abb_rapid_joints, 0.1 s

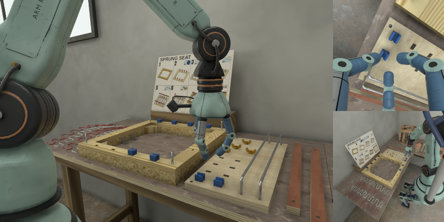R joints 45 8 122 13 44 -53, 263 -263 88, 0 2 -100, 100 -1 0, 30, tips 0 -23 146, 20 12 146, -20 12 146. Torso joints 152. Base. Camera -200 -458 283, 81 56 -18, 56 -83 -4
MoveAbsJ [44.7,7.8,121.5,12.8,43.7,-52.9], vmax, fine, tool0;
g_MoveTo 30.1;
Set_thumb [0.0,-23.0,146.3];
Set_index [19.9,11.6,146.1];
Set_middle [-19.9,11.8,146.0];
Set_torso [151.7];
Set_base [0.0,0.0,0.0];

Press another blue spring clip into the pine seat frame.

MoveAbsJ [45.8,12.9,120.2,13.2,39.7,-54.8], vmax, fine, tool0;
g_MoveTo 30.9;
Set_thumb [0.0,-23.9,146.3];
Set_index [19.9,11.3,145.9];
Set_middle [-19.8,11.6,145.9];
Set_base [0.2,0.0,0.0];
